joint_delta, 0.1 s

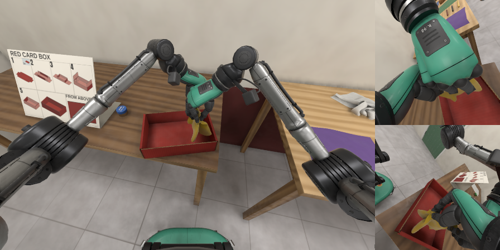R joints 52 25 -36 103 75 -93 -46, 464 -36 966, 12 0 -99, -13 99 -1, 0, tips 16 37 124, 22 49 125, 8 51 126, -12 48 122, -27 49 110. L joints 67 18 -51 82 72 -78 -28, 542 -32 964, 4 1 -100, -22 98 0, 0, tips 17 -38 125, 22 -52 126, 6 -51 125, -12 -47 122, -28 -49 109. Torso joints 255. Base. Head 0 42. Camera 132 0 1306, 66 0 -75, 0 -100 0

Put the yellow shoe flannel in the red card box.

R478517505499500512475500t504538479i496478489m497487493r500500500l500500500 L493484490482487518494500t504460478i496524488m499511494r500500500l500500500 B500500500 E499500
